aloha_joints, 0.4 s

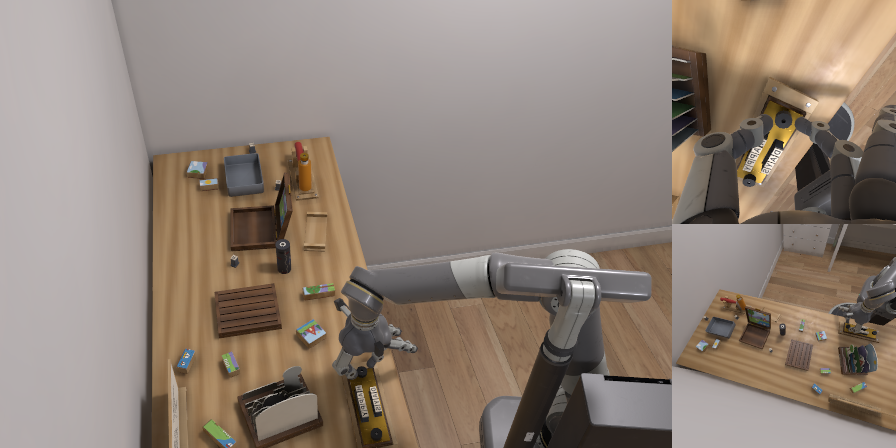R joints -66 11 13 105 -24 76 111, 170 471 60, 0 0 -100, 60 -80 0, 29, tips 0 -27 175, 30 122 159, 0 25 178, -30 124 157. Torso joints 514. Base. Camera -744 479 1433, 71 4 -71, 7 -100 1
[-1.146, 0.195, 0.222, 1.829, -0.423, 1.326, 1.936, 0.19, 0.000, -0.027, 0.175, 0.030, 0.122, 0.159, 0.000, 0.025, 0.178, -0.030, 0.124, 0.157, 0.514, 0.000, 0.000, 0.000]

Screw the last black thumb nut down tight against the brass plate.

[-1.063, 0.201, 0.313, 1.828, -0.438, 1.328, 1.140, 0.19, 0.000, -0.027, 0.175, 0.030, 0.125, 0.157, 0.000, 0.025, 0.178, -0.030, 0.125, 0.157, 0.514, 0.000, 0.000, 0.000]
